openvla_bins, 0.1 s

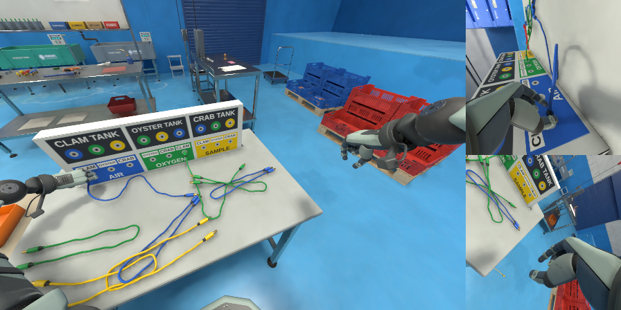R 322 16 424, 20 70 69, -32 -62 72, 10, tips 13 23 105, 13 56 105, 5 37 63, -8 34 55. L -578 98 628, -22 7 97, -92 32 -23, 12, tips 13 -22 104, 13 -57 105, 6 -37 60, -9 -34 55. Base. Head 7 41. Camera 1368, 0 -75 -66

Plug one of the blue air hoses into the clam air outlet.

128 128 128 128 128 128 31 128 128 128 128 128 128 128 128 128 128 128 128 129 124 125 128 131 130 40 128 128 128 128 128 128 128 128 128 128 128 128 128 128 128 128 128
